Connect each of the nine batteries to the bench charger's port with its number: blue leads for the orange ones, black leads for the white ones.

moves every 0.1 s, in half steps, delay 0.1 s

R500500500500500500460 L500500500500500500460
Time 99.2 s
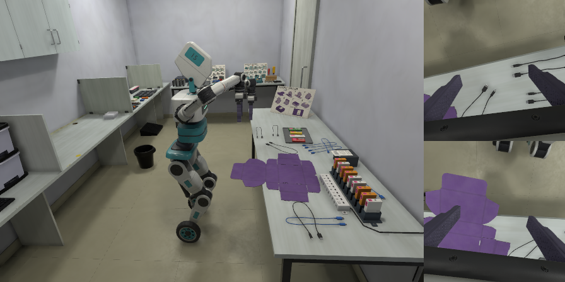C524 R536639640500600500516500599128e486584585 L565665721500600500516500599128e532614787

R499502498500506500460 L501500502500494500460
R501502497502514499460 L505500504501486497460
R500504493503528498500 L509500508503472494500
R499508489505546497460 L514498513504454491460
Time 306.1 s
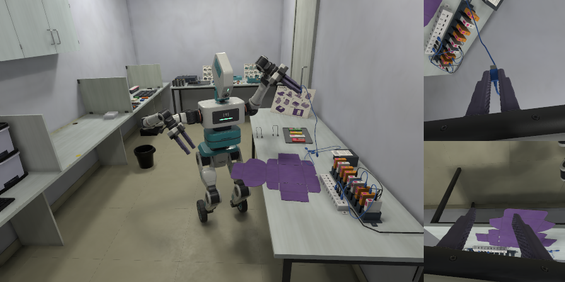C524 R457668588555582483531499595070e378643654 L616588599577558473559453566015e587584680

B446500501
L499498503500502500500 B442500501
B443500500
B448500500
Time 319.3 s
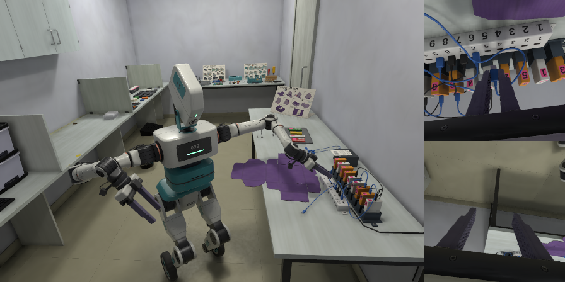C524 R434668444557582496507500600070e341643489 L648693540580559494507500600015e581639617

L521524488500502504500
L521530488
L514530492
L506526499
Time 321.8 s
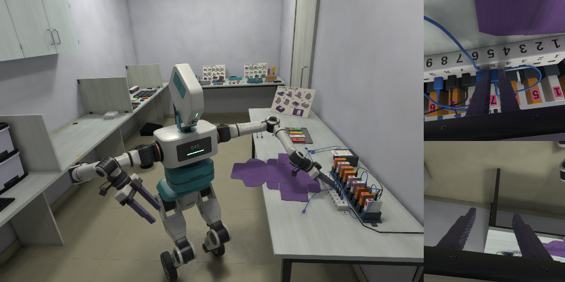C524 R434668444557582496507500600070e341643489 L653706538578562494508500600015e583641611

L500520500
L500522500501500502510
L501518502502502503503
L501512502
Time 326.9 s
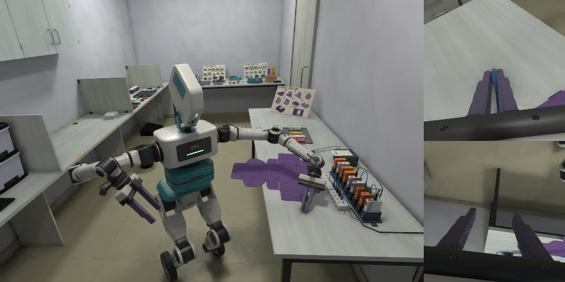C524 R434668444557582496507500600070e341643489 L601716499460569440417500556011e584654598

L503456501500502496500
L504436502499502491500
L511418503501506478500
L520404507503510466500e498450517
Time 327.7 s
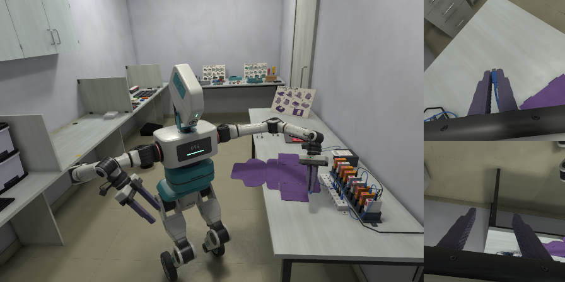C524 R434668444557582496507500600070e341643489 L608685501483583446429528565011e583639603

L591438533520522438500
L607454538524524440500
L618464541527524443500
L621468546530522444500
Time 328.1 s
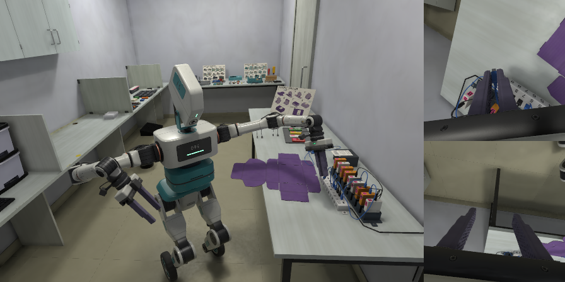C524 R434668444557582496507500600070e341643489 L627670508515590458459544580011e582631599

L619472554535522445500
L615476563539522448500e496484493
L606482576541520451500e496488514
L595488586540518454500
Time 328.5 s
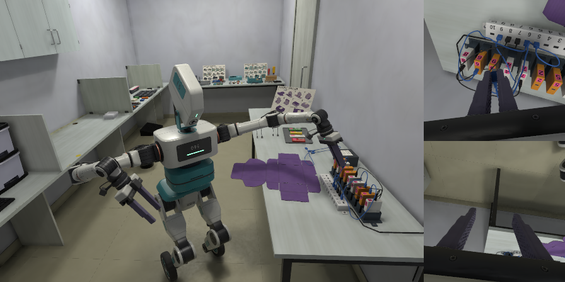C524 R434668444557582496507500600070e341643489 L656663522549585479494528596011e581626597

L587496595536514463500
L578504596529510474500
L563522590519506485500
L550540580508504491500
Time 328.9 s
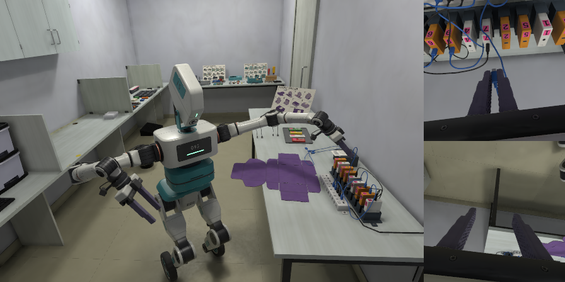C524 R434668444557582496506500600070e341643489 L672662540566575492507505600011e582629603

L532556564
L518562547502500499500
L508550530
L503534517
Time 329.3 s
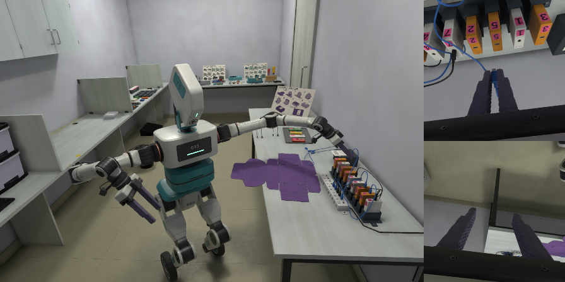C524 R434668444557582496507500600070e341643489 L680675556569572494509500600011e582636614

L500518507
L499506503
hold
hold
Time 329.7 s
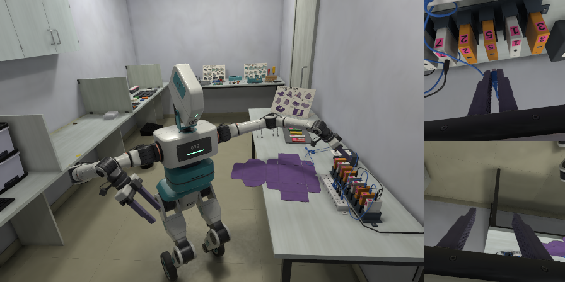C524 R434668444557582496507500600070e341643489 L680678557569572494509500600011e582637615

L499508498
L497518499
L497530502
L497534502
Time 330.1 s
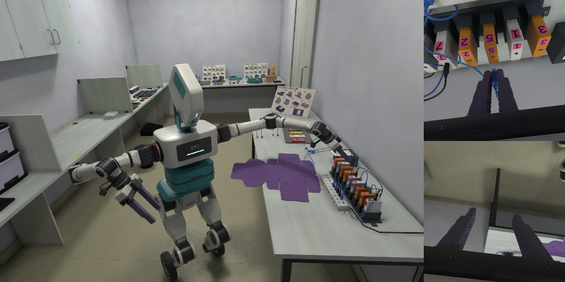C524 R434668444557582496507500600070e341643489 L680680557569572494509500600011e582638615

L496530500
L497520499498500501500
L498516501
L500516500
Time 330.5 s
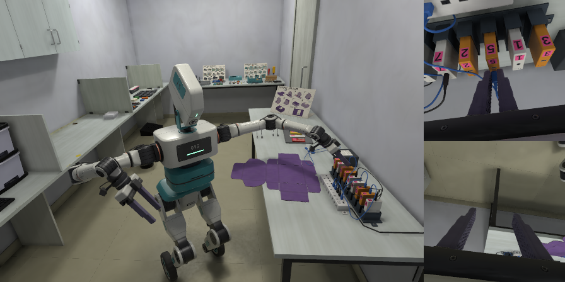C524 R434668444557582496507500600070e341643489 L679686557569572494509501600011e581639616

L500522500
L500530500
L499538503
L499540503
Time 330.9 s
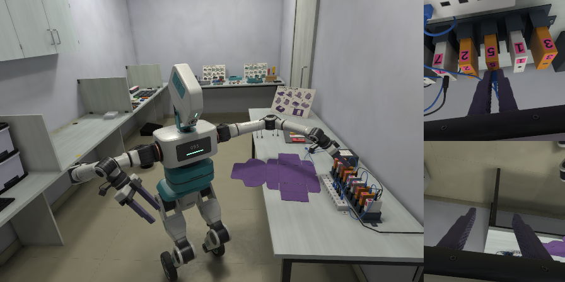C524 R434668444558582496507500600070e341643489 L679688557570571493508501600011e581640617

L499526503
L500516504
L499506503
L501498502
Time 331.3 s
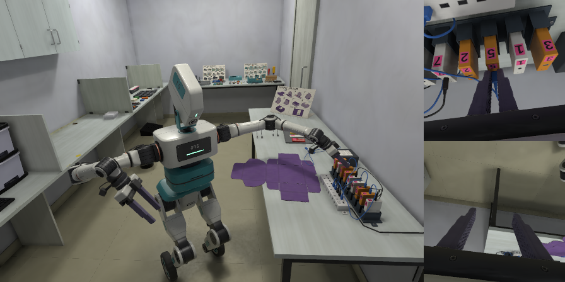C524 R434668444557582496507500600070e341643489 L679688557570571493509501600011e581641617

L500496500
hold
hold
hold
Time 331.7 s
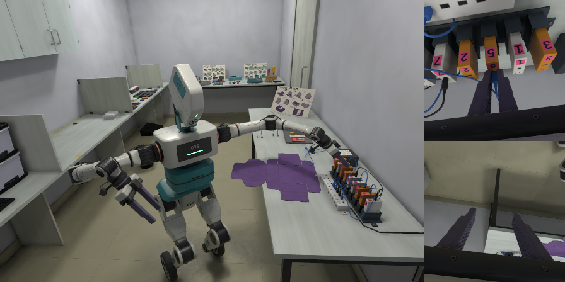C524 R434668444557582496507500600070e341643489 L679688557568573494509501600011e582640617

L500498500500500500510
L500498500500500500507
hold
L499498498
L493494500
L487486501500500500504
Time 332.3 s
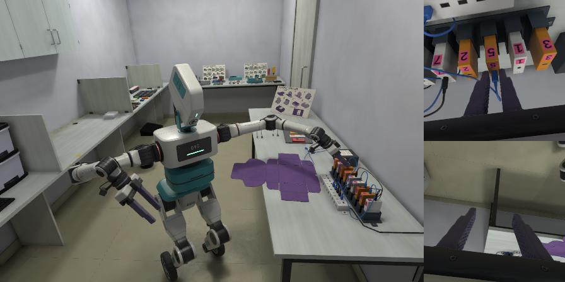C524 R434668444557582496507500600070e341643489 L679688557568573494509501600018e582640616

L479474503
L472462504
L467450503498498501500
L462438499494496501500
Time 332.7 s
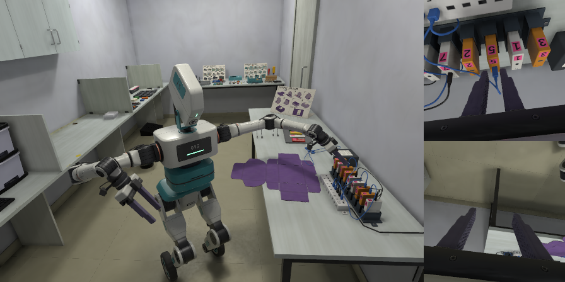C524 R434668444557582496507500600070e341643489 L674681558568573493509501600022e580640621

L463424491485488506500
L465414483475480509500e500470488
L465410472463468516500
L465410467454458520500
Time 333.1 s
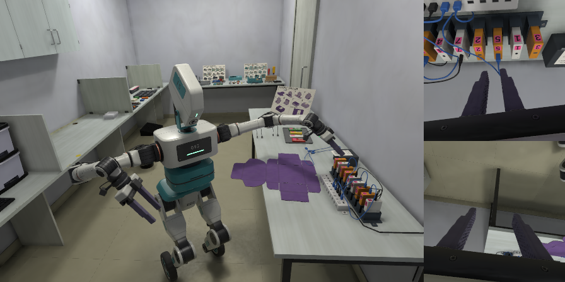C524 R434668444557582496507500600070e341643489 L666666555567574491500512599022e580637621

L463422464449452524500
L461434465446448526500
L460452466447446528500
L457470469450446529500
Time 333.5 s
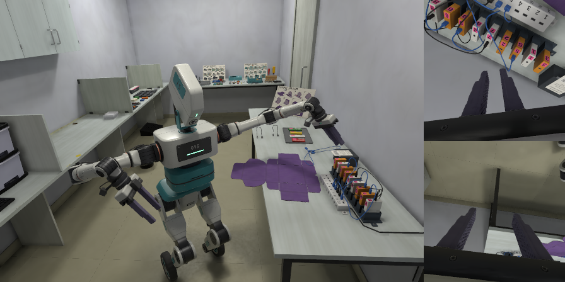C524 R434668444557582496507500600070e341643489 L658648548558580483462544581022e580629614

L455484473453444531500
L453492474454442533500
L450496473457442534500
L449498476459442537500
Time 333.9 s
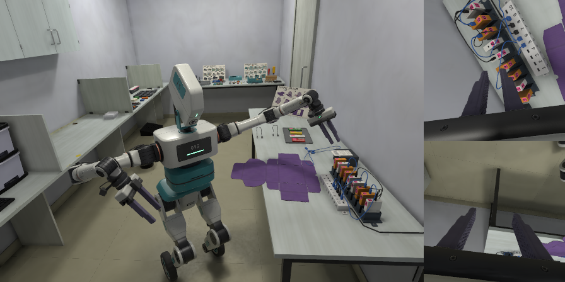C524 R434668444557582496507500600070e341643489 L648644542547585475424553537022e580627611

L446498478460440539500e499494503
L444500479463438540500
L443498482466438540500
L443500482469440543540
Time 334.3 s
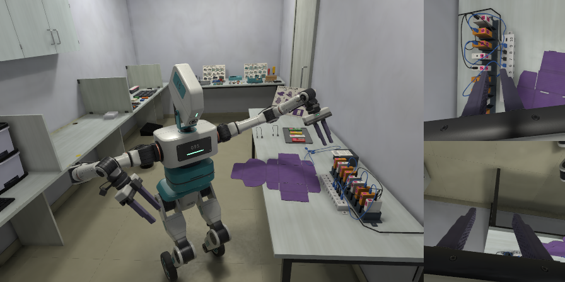C524 R434668444557582496507500600070e341643489 L636643536536588468407532483022e580626611

L442502483472440544500
L440504484475438544500
L439510486476436546500
L437516487478436547500
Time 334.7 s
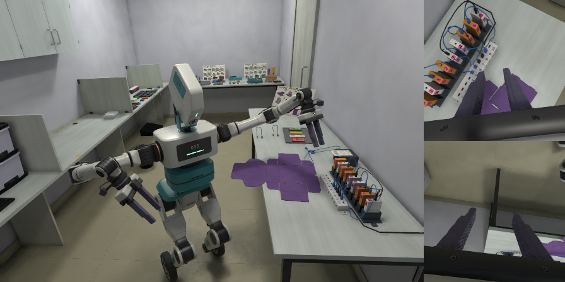C524 R434668444557582496507500600070e341643489 L623644533523590462421495439046e580627612

L438524489482438549500
L437528487484438548500
L437532490487438549500
L436534493489438553500
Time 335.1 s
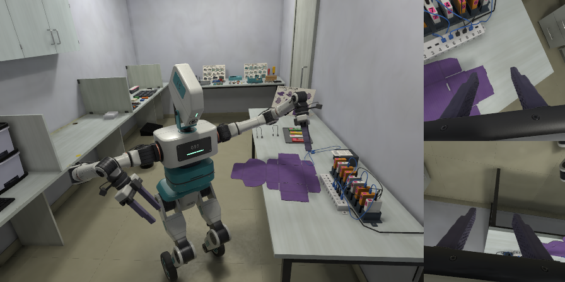C524 R434668444557582496507500600070e341643489 L610648530511590457466462414062e580631616

L436536493491438553500e496516525
L436536493496438553500e494514526
L435534496499440554500
L435534496500440556500
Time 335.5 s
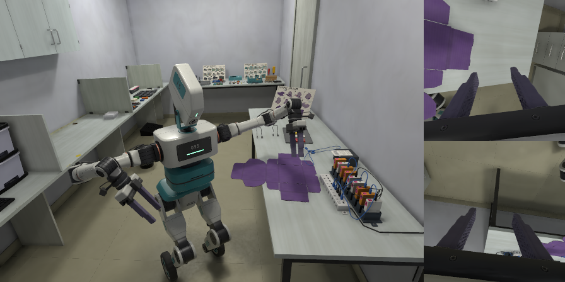C524 R434668444557582496506500600070e341643489 L594657528496588452532456416062e579636623

L436532497501440555500
L437532499506442554500
L442528499507448549500
L451524498506456543500
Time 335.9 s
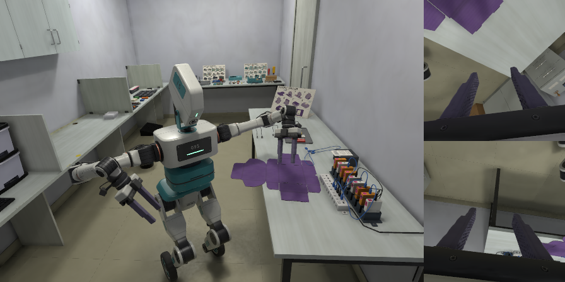C524 R434668444557582496507500600070e341643489 L580664527483584449579481441062e578641628

L468516500504470532500
L479510500502482520500
L491506501501492509500
hold
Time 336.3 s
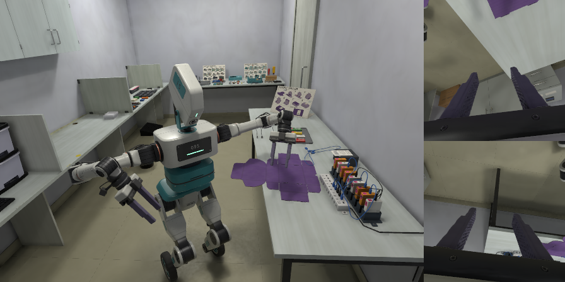C524 R434668444557582496507500600070e341643489 L573668527477582447591499459062e577642631

L500500500501500502500
hold
hold
B499500499
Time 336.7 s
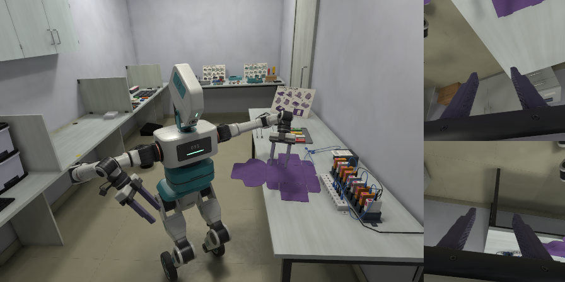C524 R434668444557582496507500600070e341643489 L573668527476582447591500459062e577642631

B494500494
B484500484
B471501473
R495498503 L498496501 B460501462
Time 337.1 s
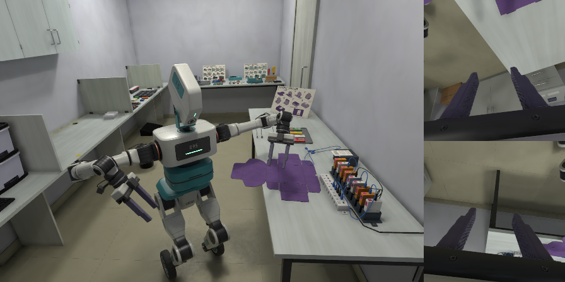C524 R425668450557582494511499599070e334643500 L567668527474582449589501455062e576642630

L498498501 B451502453
B445503447
L498500501 B440503442
B437503439
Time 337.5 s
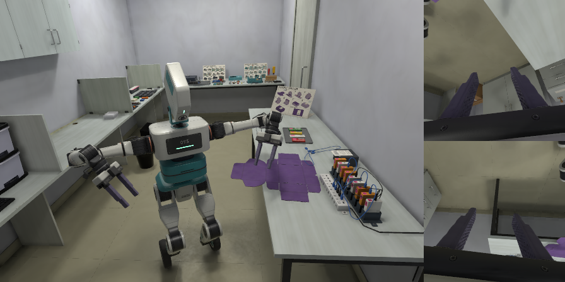C524 R398668473556582486524500597070e318643529 L550668529467582453582500443062e573642630

R498500501 B436504438
B437504439
L502500499 B441503443
B448503449
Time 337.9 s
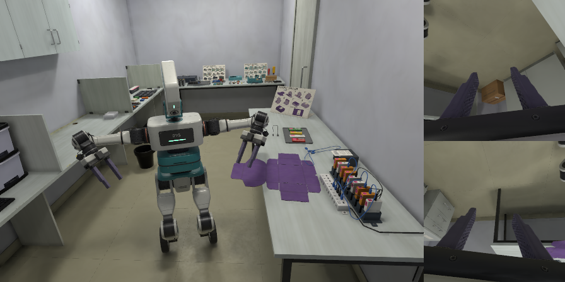C524 R367668510552582476542500591070e299643580 L527668537459582460570500429062e569642631

B456502456
B465501465
R502500496 L502502499 B475501476
R502502496 L502502499 B487500488
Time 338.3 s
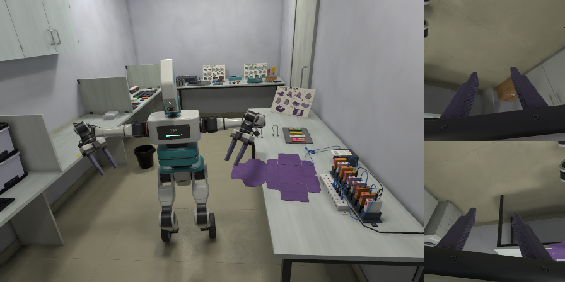C524 R351668537549582469553500585070e291643618 L512667543454582465561500421062e565642632

L504502500500500500500 B493500499
B487500511
B473499523
R502496503 B458499532
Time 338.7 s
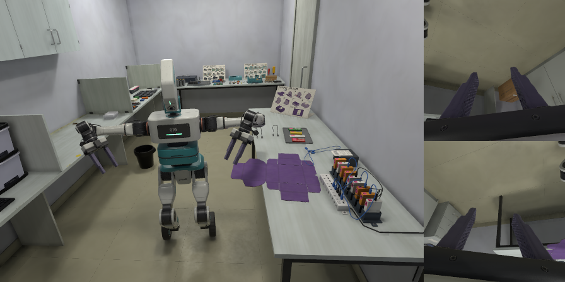C524 R352668541549582470552499585070e291643625 L514668549455582465562500421062e565642637

B448498539
R503498501 L502498503 B442498544
B441498545
B444498542
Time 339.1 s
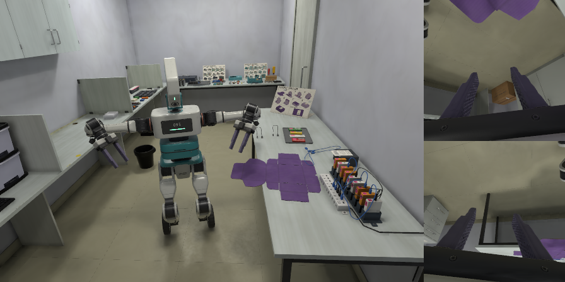C524 R366668558553582477540500592070e293642632 L525667590460582458572500431062e563642686

B452498537
B463498529
R499502498 L498502497 B477499519
B491500508
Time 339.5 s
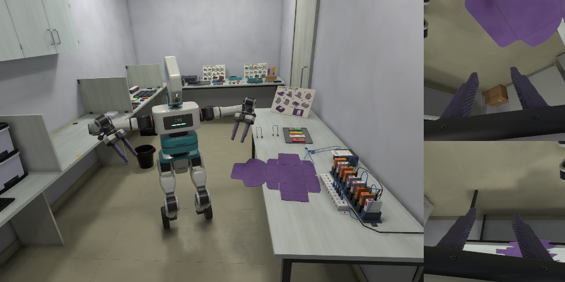C524 R373667570555582482531500595070e294643637 L528667616464581454578500438062e557642715

R498502497 L500502496
hold
hold
hold
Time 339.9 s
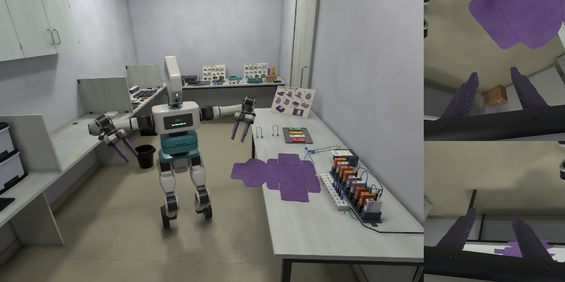C524 R373668570555582482531500595070e294643637 L528667616464582455578500438062e557642715

hold
hold
L513504506497506495500
L529508514494514490500
L552516526488524484500
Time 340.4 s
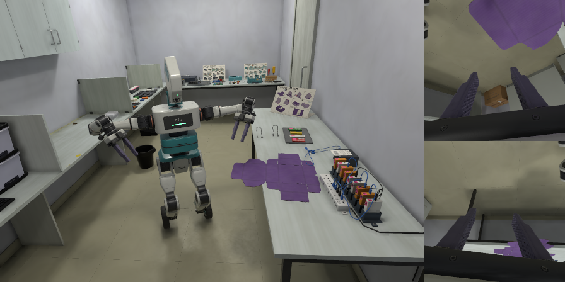C524 R373668570555582482531500595070e294643637 L530668617465582455576497435062e557643717

L573524539483534475500
L590528552479542468500
L598530562476548463500
L598532571477552460500
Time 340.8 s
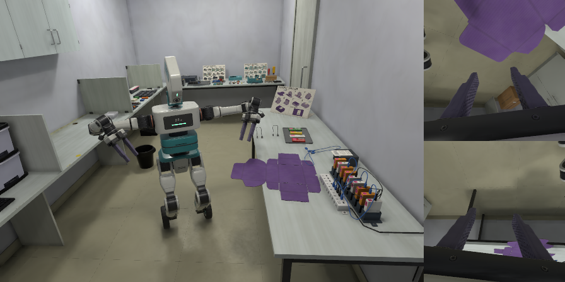C524 R373668570555582482531500595070e294643637 L544672625468582453557478421062e555647724

L595534577479552459500e478532550
L589532583480552461500e477534545
L582532587482552460500e477530541
L576532592483550459500e474532540
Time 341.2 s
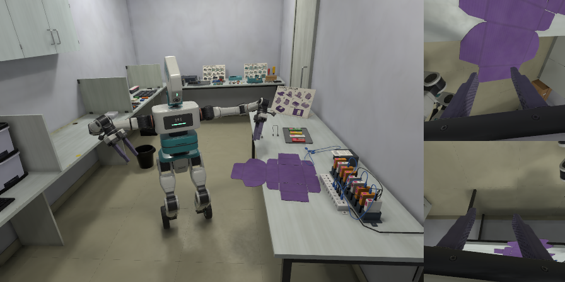C524 R373668570555582482531500595070e294643637 L565679642473583451513452413062e550654736

L572530597483550462500
L565532601485550462500
L558532605484548461500
L550530607484548461500
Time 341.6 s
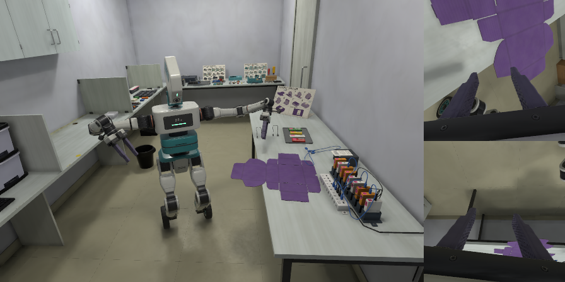C524 R373668570555582482531500595070e294643637 L580686663478583449466444424062e544660744

L544530613487548461500e467500542
L538530614489548460500e465480548
L530528617489548460500e463484544
L524528618489548460500e465486539
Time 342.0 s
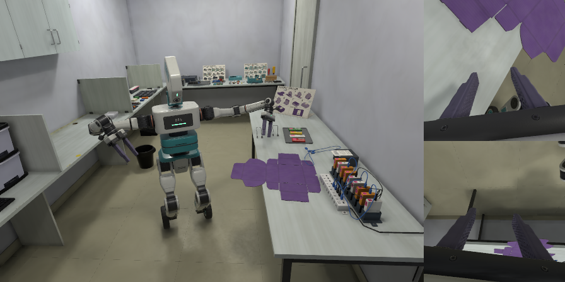C524 R373668570555582482531500595070e294643637 L590693688484583446428453450062e536661754

L517528619492548461500e464488534
L509528620492546461500e465492532
L502528616492544461500e464494530
L499526607494540465500
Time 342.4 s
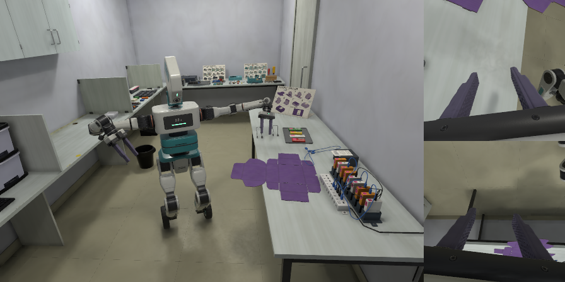C524 R373668570555582482531500595070e294643637 L594700717489582444403479487062e526659763

L494520591495536471500
L495514563497526479500
L497510539499516487500
L499506519
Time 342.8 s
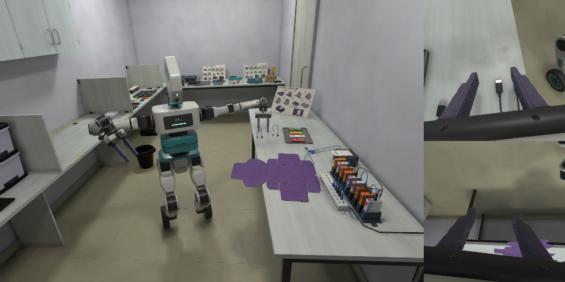C524 R373668570555582482531500595070e294643637 L593704734493582443400497509062e524659765

L499502505
hold
hold
hold
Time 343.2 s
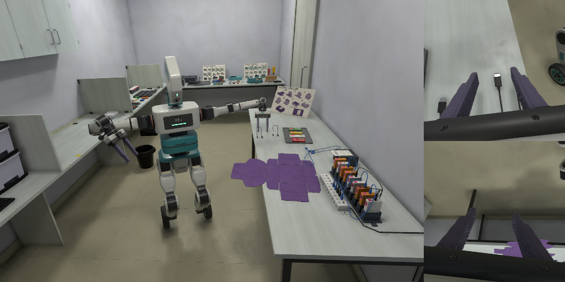C524 R373668570555582482531500595070e294643637 L592704736493582443401500512062e523659765

hold
L502500499
L501500497
hold
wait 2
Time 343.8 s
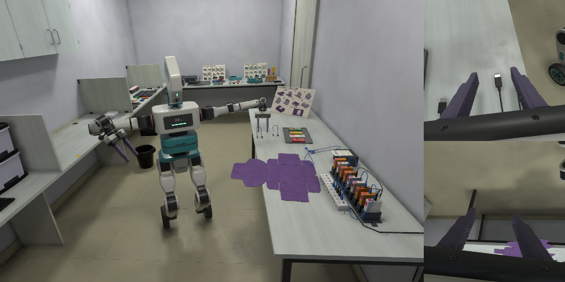C524 R373668570555582482531500595070e294643637 L593704736493582443401500512062e523659765

L501508502499500498466
L499518503
L496530505
L496536505
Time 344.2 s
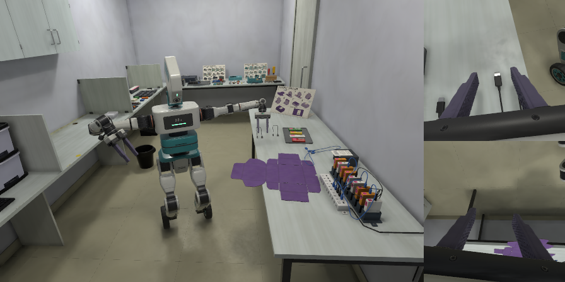C524 R373668570555582482531500595070e294643637 L592708737493582443401500512062e522661766

L498538504
L498536504
L498528501
L500520500
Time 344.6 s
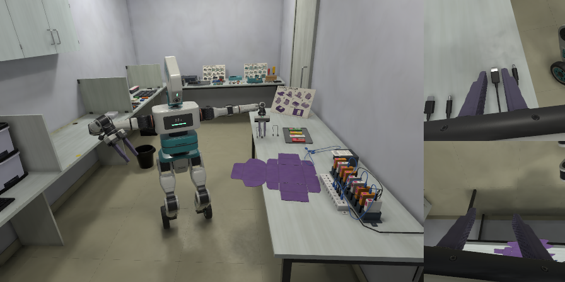C524 R373668570555582482531500595070e294643637 L592715737493582443401500512028e522664765

hold
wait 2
L501504502500500500472
hold
hold
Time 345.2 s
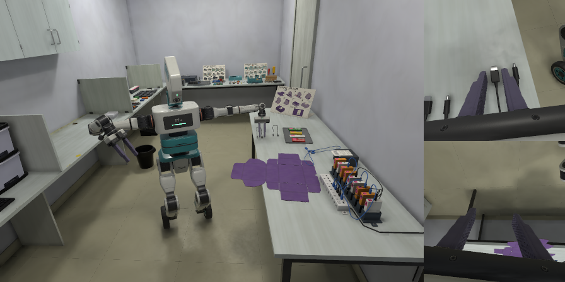C524 R373668570555582482531500595070e294643637 L592716737493581442401500512028e522664765

hold
L502504499
hold
hold
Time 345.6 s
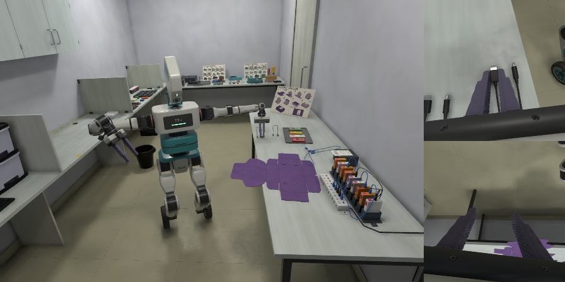C524 R373668570555582482531500595070e294643637 L591716737493581442401500512015e522664765

hold
L502496499
L502488499
L502476492500502500500
L503468482499506498500
